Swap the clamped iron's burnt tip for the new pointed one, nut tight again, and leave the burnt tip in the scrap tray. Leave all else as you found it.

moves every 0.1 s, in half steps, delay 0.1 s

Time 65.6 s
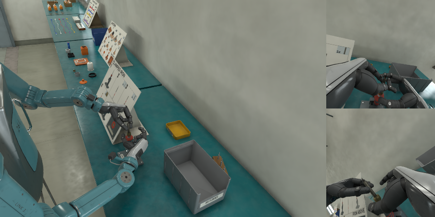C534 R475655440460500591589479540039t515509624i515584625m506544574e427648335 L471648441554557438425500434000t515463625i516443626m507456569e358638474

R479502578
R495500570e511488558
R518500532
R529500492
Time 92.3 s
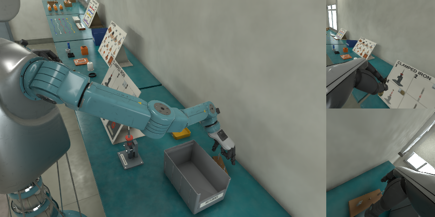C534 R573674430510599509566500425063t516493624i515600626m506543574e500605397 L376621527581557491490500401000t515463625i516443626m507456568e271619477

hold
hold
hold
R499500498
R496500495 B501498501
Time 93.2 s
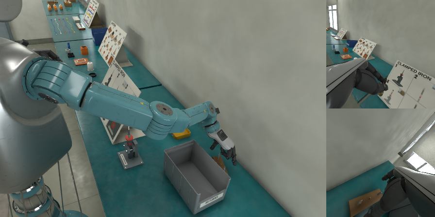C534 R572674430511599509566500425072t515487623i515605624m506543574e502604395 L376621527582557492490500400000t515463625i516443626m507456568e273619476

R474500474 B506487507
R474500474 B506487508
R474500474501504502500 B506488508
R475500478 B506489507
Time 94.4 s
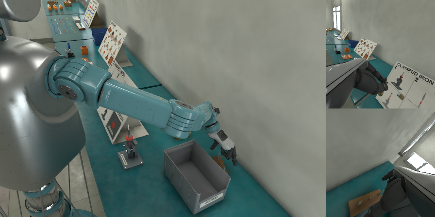C534 R572674430511599509566500425072t515487623i515605624m506543574e516597388 L382621529582557496495500400000t515463625i516443626m507456568e281619473

R497498497499504503500t500502501i500498501
R491496493496508506500t500507502i500493502
R488494492494510507500t500512501i500489501
R489496494496510506500t500512501i500488501
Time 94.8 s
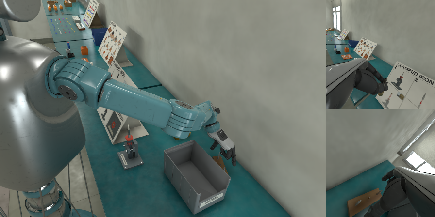C534 R571674429509599508564500423069t515489623i515603625m506543574e516597388 L382621529582557496495500400000t515463625i516443626m507456568e281619473

R489496494497510508500t500511500i500489495
R488496492495510509500i500489488
R488496492494510507500t500502498i501488483
R489498494496512506500t500505494i501489487
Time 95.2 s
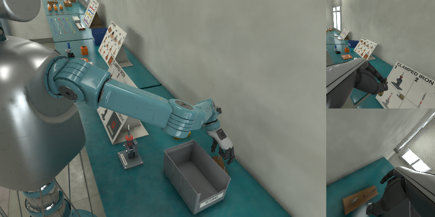C534 R569673427504600504558501418046t515503625i515586621m506543574e516597389 L382621529582557496495500400000t515463625i516443626m507456568e281619473

R491500493496512506500t500510486i501490493
R490502491496510506500t500511483i501490498
R489502494497510508500t500509486i500494499
R489502494495510509500t501509493i501495500
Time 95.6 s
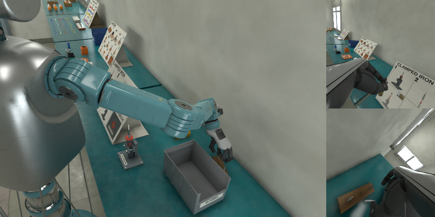C534 R566673426500600501551501414029t516513613i517572608m506543574e515599391 L382621529582557496495500400000t515463625i516443626m507456568e281619473

R491504493494510507500t501510498i500497500
R490506491496510506500t500502500i500498500
R490506491496510506500t500499500i500498499m500500498
R491508495496508506500t501500500i500499500m499500500
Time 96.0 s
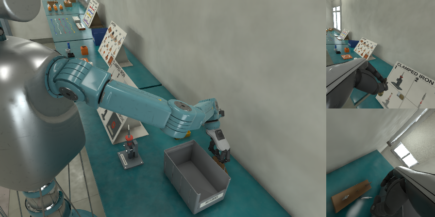C534 R564674424495600498544501410017t517523607i517567608m506543574e515600393 L382621529582557496495500400000t515463625i516443626m507456568e281619473

R495510498t501504500
R499512498m500500501
Rt500503500
Rt499500499i500498499m500500499
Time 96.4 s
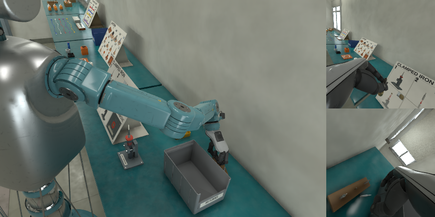C534 R563676423492600496541500409016t517524607i517567608m506543574e514602394 L382621529582557496495500400000t515463625i516443626m507456568e281619473

R500500500t500501500i500499500m500500501
Rt500501499i500499499m500500499
Rt500501500i500499500m500500499
Rt500501500i500501500m500501500
Rm500500501
Rt500501500
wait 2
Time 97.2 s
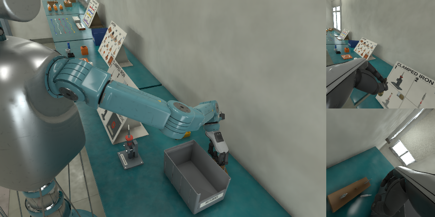C534 R563676423492600496541500409013t517527606i517567608m506543574e514602394 L382621529582557496495500400000t515463625i516443626m507456568e281619473

R500514500
R500530500
R502538499
R503538501
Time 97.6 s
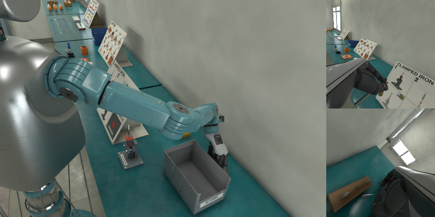C534 R563680423492600496541500409012t517527606i517567608m506543574e514604395 L382621529582557496495500400000t515463625i516443626m507456568e281619473

R502536499
R500534500
R500530500
R501526502
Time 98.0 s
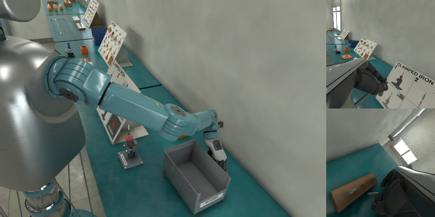C534 R563688423492600496541500409012t517527606i517567608m506543574e512609399 L382621529582557496495500400000t515463625i516443626m507456568e281619473

R498524501
R500520500
R500512500
hold
